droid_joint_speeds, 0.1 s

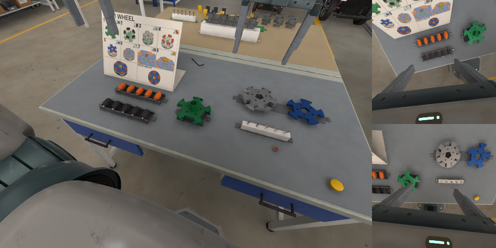R joints 114 8 -90 78 -68 98 -109, 600 41 295, 0 0 -100, 0 -100 0, 128. L joints -7 122 21 102 124 -95 21, 452 505 340, 0 -1 -100, 0 -100 1, 128. Torso joints 608. Base. Camera 120 39 525, 54 27 -80, 45 -89 0

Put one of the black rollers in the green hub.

[-0.02, -0.01, -0.01, -0.04, -0.01, 0.00, -0.04, 0.00, -0.05, 0.02, 0.01, -0.03, 0.01, 0.02, -0.01, 0.00, 0.000, -0.122, 0.026, 0.37]
